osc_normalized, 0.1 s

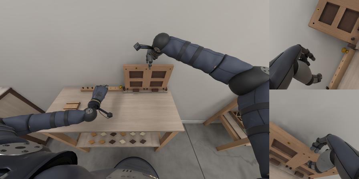R 667 34 298, 15 3 -99, 96 22 15, 31, tips 15 24 124, 25 70 125, 6 70 125, -10 41 59, -22 41 53. L 512 320 140, 72 38 -58, -69 30 -66, 28, tips 15 -16 124, 15 -76 126, 6 -43 75, -10 -40 66, -21 -39 60. Base. Head 12 47. Camera 128 18 618, 67 14 -73, 21 -98 0

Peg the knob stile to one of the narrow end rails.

[-0.104, -0.062, 0.003, 0.040, -0.051, 0.049, 0.34, 0.000, 0.000, 0.000, 0.000, 0.000, 0.000, 0.000, 0.000, 0.000, 0.000, 0.000, 0.000, -0.007, 0.004, -0.009, 0.086, 0.143, -0.054, 0.021, 0.171, 0.010, 0.68, 0.000, -0.016, 0.000, 0.000, 0.017, 0.000, 0.000, 0.000, 0.000, 0.000, 0.000, 0.000, 0.000, 0.000, 0.000, 0.000, 0.000, 0.000, 0.000, 0.000]
